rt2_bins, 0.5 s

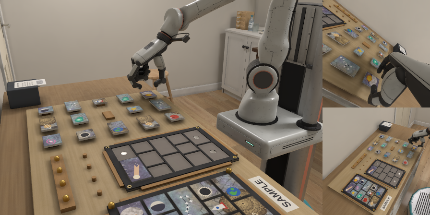R 459 -208 53, 0 0 -100, 100 -6 0, 30, tips 23 31 156, 23 102 158, 9 62 105, -14 57 94, -30 55 85. Base. Camera 910 820 442, -41 -82 -39, -89 45 0

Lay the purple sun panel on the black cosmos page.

0 129 129 127 128 128 128 200 128 128 128 128 128 128 128 128 128 128 128 128 128 128 128 128 128 128
